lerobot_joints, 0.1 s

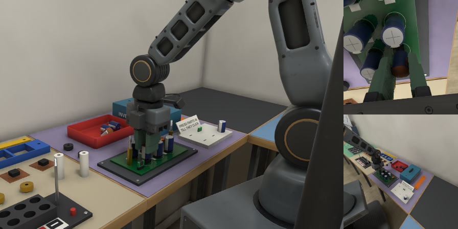R joints -26 13 127 0 41 100, 376 154 62, 0 0 -100, -96 -28 0, 23. Torso joints 421. Base. Camera -208 537 378, 75 -58 -32, -59 -80 7
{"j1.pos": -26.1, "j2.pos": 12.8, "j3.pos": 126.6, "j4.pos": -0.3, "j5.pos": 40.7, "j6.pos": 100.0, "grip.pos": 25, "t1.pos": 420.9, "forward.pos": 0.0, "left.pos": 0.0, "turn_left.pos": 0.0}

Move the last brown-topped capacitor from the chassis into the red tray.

{"j1.pos": -25.7, "j2.pos": 10.6, "j3.pos": 123.3, "j4.pos": -0.3, "j5.pos": 46.0, "j6.pos": 99.6, "grip.pos": 0, "t1.pos": 421.4, "forward.pos": 0.0, "left.pos": 0.0, "turn_left.pos": 0.0}
